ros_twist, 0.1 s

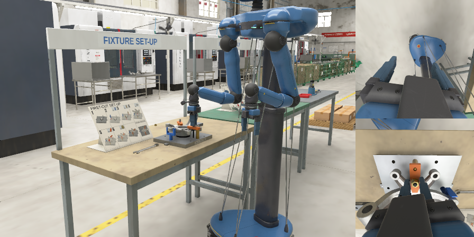R 327 -241 973, 0 0 -100, 80 59 0, 26. L 235 226 1013, 0 0 -100, 0 -100 0, 94. Base. Camera 1338 1571 1432, -43 -88 -20, -90 44 -1

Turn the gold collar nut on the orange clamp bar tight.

right_twist: {linear: {x: 0.000, y: 0.000, z: 0.000}, angular: {x: 0.00, y: 0.00, z: 0.00}}
right_gripper: {position: 0.000}
left_twist: {linear: {x: 0.000, y: 0.000, z: 0.000}, angular: {x: 0.00, y: 0.00, z: 0.00}}
left_gripper: {position: 0.094}
cmd_vel: {linear: {x: 0.000, y: 0.000}, angular: {z: 0.00}}
